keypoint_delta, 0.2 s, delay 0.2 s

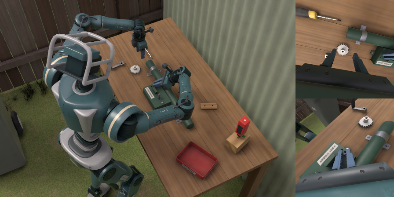R -1 1618 1335, -74 65 20, 27 0 96, 12. L -87 1546 1511, 0 100 0, 43 0 -90, 52. Base. Camera 1678, -2 80 61, 100 3 0

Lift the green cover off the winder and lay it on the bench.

R498494500507505511501505489 L500500500 B500500500
